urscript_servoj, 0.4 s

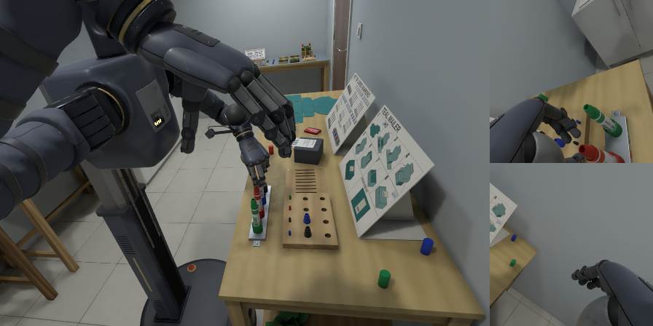R joints 102 84 -58 119 -89 98 -146, 410 -380 519, 0 0 -100, 100 0 0, 96, tips 15 -12 123, 21 106 124, 4 106 125, -13 107 122, -28 104 102. L joints 26 36 -54 133 37 -72 9, 360 30 168, 7 -3 -100, -48 88 -6, 19, tips 14 -31 124, 24 -64 125, 5 -66 126, -10 -42 58, -22 -40 53. Torso joints 779. Base. Camera 475 -653 657, -17 84 -52, 98 12 -13
servoj([1.7850, 1.4623, -1.0115, 2.0713, -1.5482, 1.7066, -2.5441]) # right
rq_move(0) # right
set_thumb([0.015, -0.012, 0.123]) # right
set_index([0.021, 0.106, 0.124]) # right
set_middle([0.004, 0.106, 0.125]) # right
set_ring([-0.013, 0.107, 0.122]) # right
set_little([-0.028, 0.104, 0.102]) # right
servoj([0.4494, 0.6344, -0.9423, 2.3194, 0.6392, -1.2512, 0.1497]) # left
rq_move(204) # left
set_thumb([0.014, -0.031, 0.124]) # left
set_index([0.024, -0.064, 0.125]) # left
set_middle([0.005, -0.066, 0.126]) # left
set_ring([-0.010, -0.042, 0.058]) # left
set_little([-0.022, -0.040, 0.053]) # left
set_torso([0.779])
set_base([0.000, 0.000, 0.0000])

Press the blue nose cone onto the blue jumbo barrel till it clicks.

servoj([0.5655, 0.5064, -0.9214, 2.1043, 0.6766, -1.2845, 0.1534]) # left
rq_move(176) # left
set_thumb([0.015, -0.025, 0.124]) # left
set_index([0.024, -0.069, 0.125]) # left
set_middle([0.006, -0.069, 0.126]) # left
set_ring([-0.010, -0.041, 0.063]) # left
set_little([-0.022, -0.040, 0.057]) # left
set_base([0.000, 0.000, -0.0001])
